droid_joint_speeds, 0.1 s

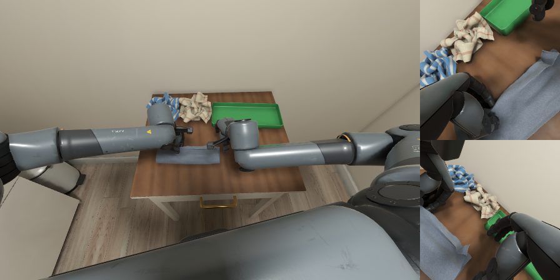R joints 32 67 -70 133 9 -71 88, 465 -145 890, 5 0 -100, 100 -3 5, 75, tips 17 1 124, 28 92 125, 6 92 125, -17 92 121. L joints 66 43 -91 104 54 -61 69, 502 33 827, -36 11 -93, -89 27 38, 16, tips 17 -32 122, 25 -63 124, 6 -65 124, -14 -62 121. Torso joints 695. Base. Head -13 56. Camera 118 -15 1437, 54 -12 -83, -22 -98 0

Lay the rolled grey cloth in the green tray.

[0.00, 0.00, 0.00, 0.00, 0.00, 0.00, 0.00, 0.22, 0.000, 0.000, 0.000, 0.000, 0.000, 0.000, 0.000, 0.000, 0.000, 0.000, 0.000, 0.000, -0.01, 0.01, -0.02, -0.01, -0.11, 0.02, 0.04, 0.98, 0.000, 0.000, 0.000, 0.000, 0.000, 0.000, 0.000, 0.000, 0.000, -0.005, 0.016, 0.000, 0.000, 0.000, 0.000, 0.00, 0.00, 0.00]
